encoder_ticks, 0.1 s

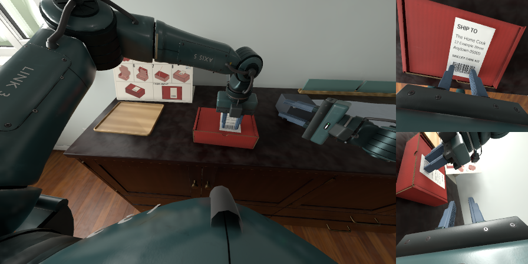R joints 91 83 -103 123 17 8 -16, 482 -208 162, 67 73 -13, 20 -1 98, 30. L joints 112 2 -112 81 -68 73 -108, 469 -50 84, 8 -1 -100, -1 -100 1, 36. Torso joints 376. Base. Head 9 46. Camera 109 12 405, 69 10 -72, 15 -99 0
3080,2996,871,3444,2237,2141,1868,30,3326,2071,778,2968,1271,2877,817,36,376,0,0,2048,2146,2570

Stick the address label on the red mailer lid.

3079,2995,871,3444,2238,2141,1868,30,3319,2071,772,2978,1264,2866,827,36,376,0,0,2048,2148,2569
